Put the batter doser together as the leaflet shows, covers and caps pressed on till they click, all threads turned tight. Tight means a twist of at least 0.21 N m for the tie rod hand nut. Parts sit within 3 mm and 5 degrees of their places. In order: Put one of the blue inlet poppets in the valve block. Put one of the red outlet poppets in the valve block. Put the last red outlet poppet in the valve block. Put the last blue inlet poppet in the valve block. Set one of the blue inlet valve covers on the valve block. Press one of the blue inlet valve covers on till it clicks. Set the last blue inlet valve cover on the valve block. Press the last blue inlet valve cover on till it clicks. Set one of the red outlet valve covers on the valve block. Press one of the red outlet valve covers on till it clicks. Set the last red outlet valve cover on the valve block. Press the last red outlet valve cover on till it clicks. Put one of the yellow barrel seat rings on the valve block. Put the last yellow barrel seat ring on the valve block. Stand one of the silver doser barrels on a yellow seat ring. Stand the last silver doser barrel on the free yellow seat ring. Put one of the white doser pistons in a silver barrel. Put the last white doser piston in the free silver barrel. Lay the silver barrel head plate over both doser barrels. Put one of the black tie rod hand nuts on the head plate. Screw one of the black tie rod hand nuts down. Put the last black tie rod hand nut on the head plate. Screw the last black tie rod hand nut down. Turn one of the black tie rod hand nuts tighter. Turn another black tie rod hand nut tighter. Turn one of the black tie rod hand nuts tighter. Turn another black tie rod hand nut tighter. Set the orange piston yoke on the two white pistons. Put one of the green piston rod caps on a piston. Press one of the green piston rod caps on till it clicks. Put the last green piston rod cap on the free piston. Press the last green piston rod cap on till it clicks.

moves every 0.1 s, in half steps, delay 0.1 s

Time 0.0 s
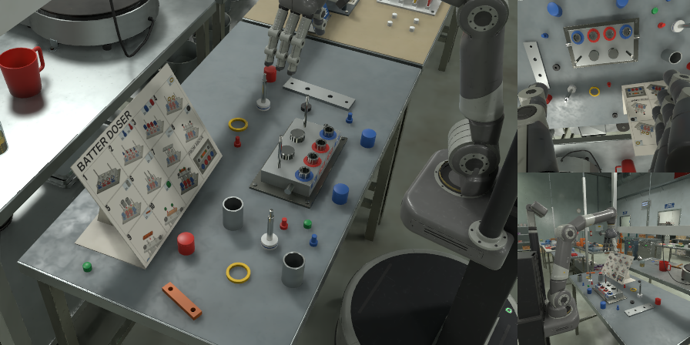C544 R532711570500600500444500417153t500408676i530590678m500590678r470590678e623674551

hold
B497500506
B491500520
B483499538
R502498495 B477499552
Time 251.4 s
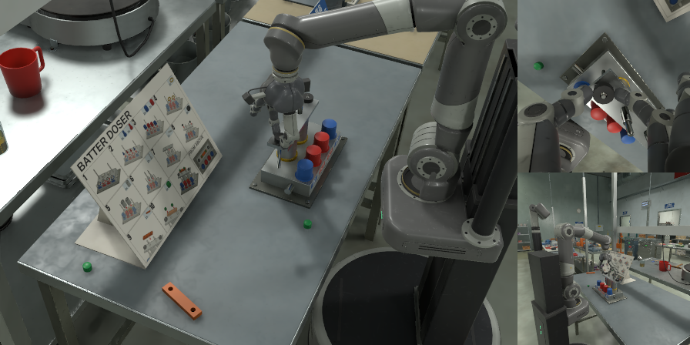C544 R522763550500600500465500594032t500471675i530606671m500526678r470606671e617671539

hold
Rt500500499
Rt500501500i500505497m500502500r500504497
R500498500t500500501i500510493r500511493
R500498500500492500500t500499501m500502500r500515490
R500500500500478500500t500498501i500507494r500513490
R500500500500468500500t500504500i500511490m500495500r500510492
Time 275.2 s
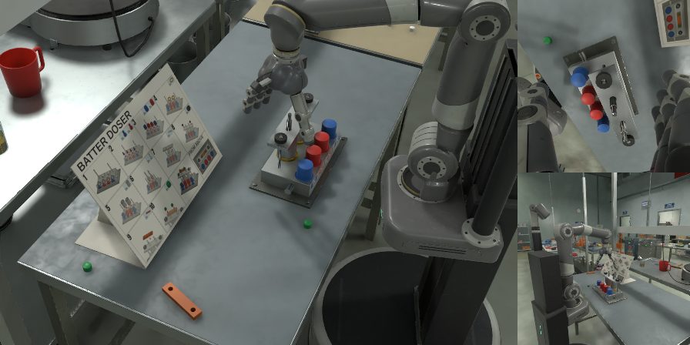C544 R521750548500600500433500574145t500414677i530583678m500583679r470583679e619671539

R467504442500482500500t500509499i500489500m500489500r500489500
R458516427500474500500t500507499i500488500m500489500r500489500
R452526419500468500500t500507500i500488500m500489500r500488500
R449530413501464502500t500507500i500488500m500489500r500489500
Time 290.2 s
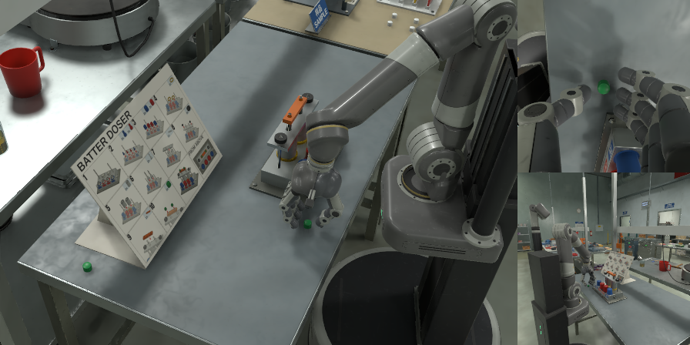C544 R540796511495600502405495532034t500470676i530528678m500527678r470527678e619672539

R500512500
hold
Rt500505500i500495500m500495500r500495500
hold
R500502500t500505500i500495500m500495500r500495500
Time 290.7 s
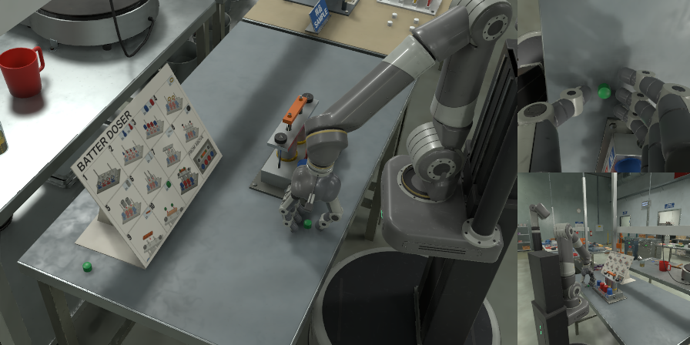C544 R540797510495600502405495532028t500473676i530525678m500524678r470524678e618672539

Rt500505500i500495500m500495500r500495500
Rt500505500i500495500m500495500r500495500
Rt500505500i500495500m500495500r500495500
Rt500505500i500495500m500495500r500495500
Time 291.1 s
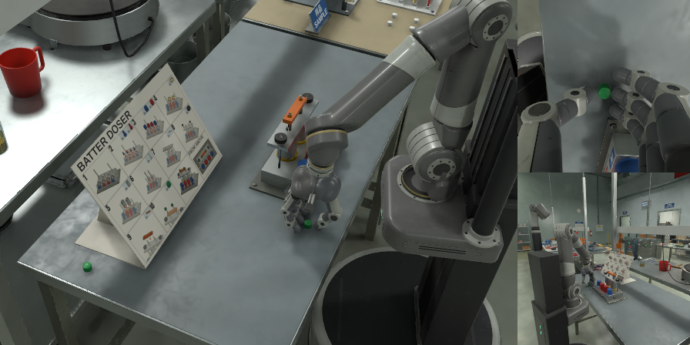C544 R540797510495600502405495532020t500477676i530520678m500520678r470520678e618672539

Rt500505500i500495500m500495500r500495500
Rt500499500i500495500m500499500r500495500
Rt500502499i500499499m500498499r500500499
Rt500505498i500499499m500497498r500500499
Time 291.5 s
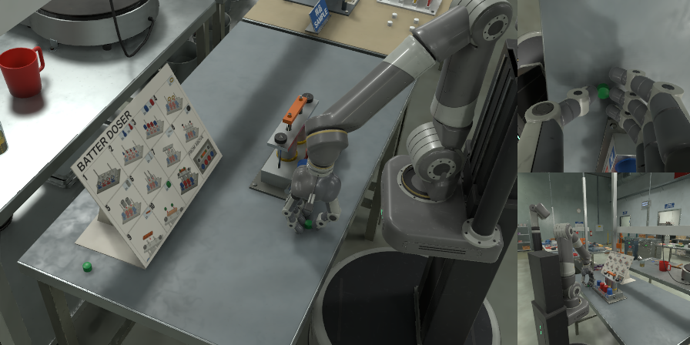C544 R540797510495600502405495532016t500479676i530514678m500518679r470514678e618672539

Rt500506498
Rt500506498m500496499r500499500
Ri500499500m500495499
hold
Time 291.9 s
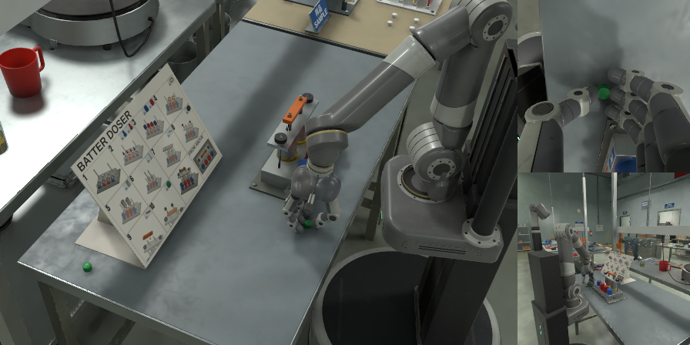C544 R540798510495600502405495532015t500481675i530514677m500519678r470514677e618672539

hold
R500484500m500494498
R501466502
R499442507
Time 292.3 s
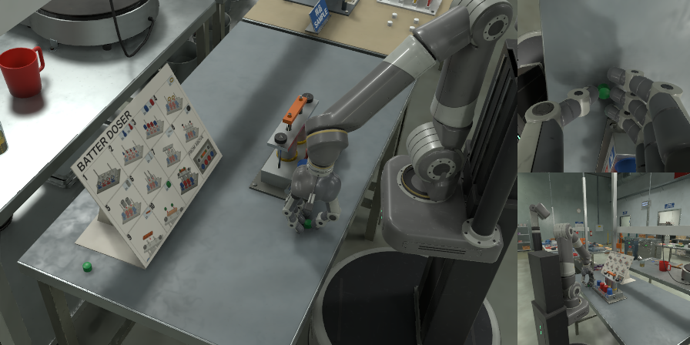C544 R540794511495600502405494532015t500481675i530513677m500519679r470514677e621672539

R494424511
R490412522
R487408534
R484410547
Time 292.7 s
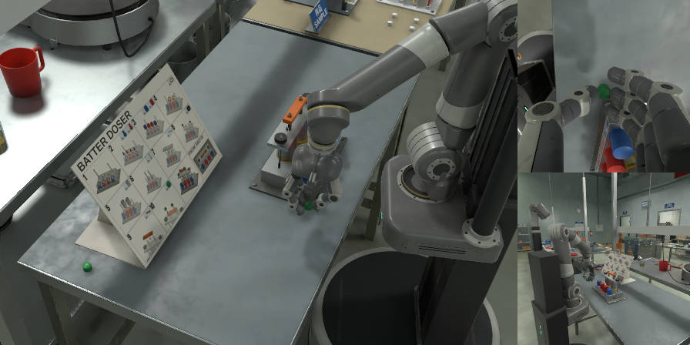C544 R538778514494600502405494532015t500481675i530513677m500519679r470514677e631673540

R480418557
R476426568
R475434575
R476442583
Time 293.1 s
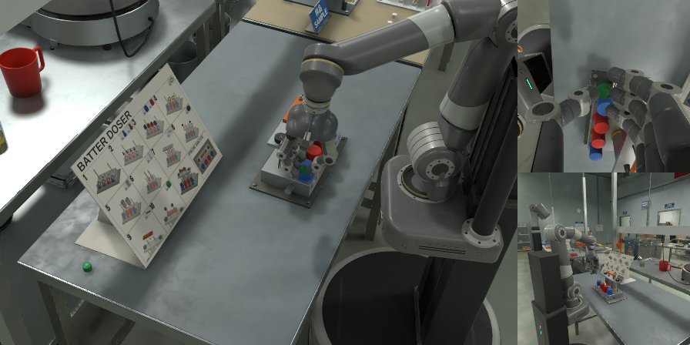C544 R533758530494600501405494532015t500481675i530513677m500519679r470514677e634673540

R480448586
R483450589
R486454590
R490470588
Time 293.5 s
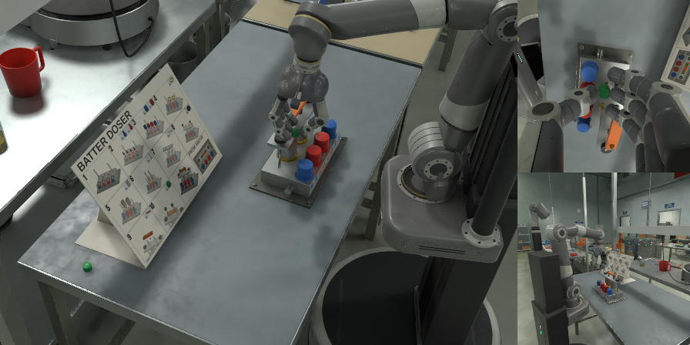C544 R529747549495600501405495532015t500481675i530513677m500519679r470514677e631673541

R493486580
R495508553
R498522525503500501500
R499518507
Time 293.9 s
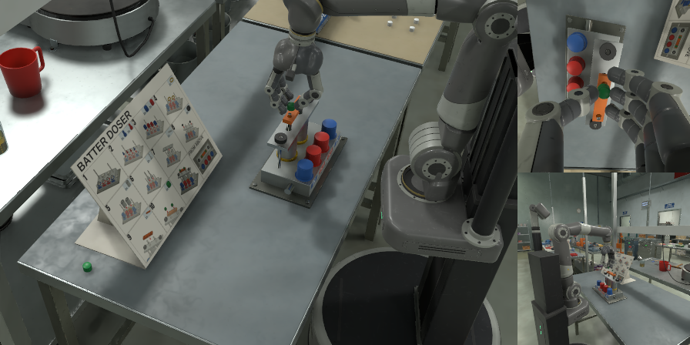C544 R528747562495600501405495532015t500481675i530513677m500519679r470514677e628672541

hold
R500500500
hold
hold
R502504499
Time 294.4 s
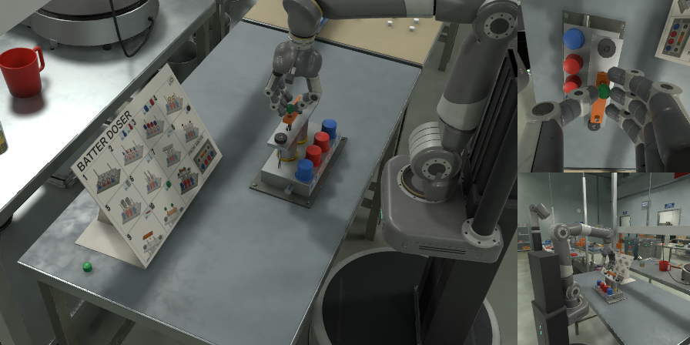C544 R528748562494600502405494532015t500481675i530513677m500519679r470514677e628672541

R501506497
R499508498498500501500
R500510500
R501510502
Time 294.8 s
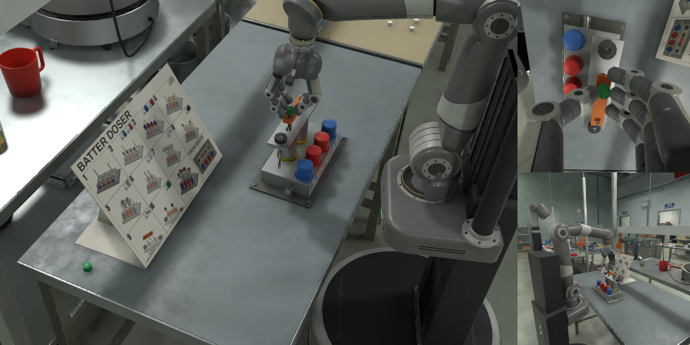C544 R528750562494600501405494532015t500481675i530513677m500519679r470514677e629672541

R500508500
R500508500
R500508500
hold
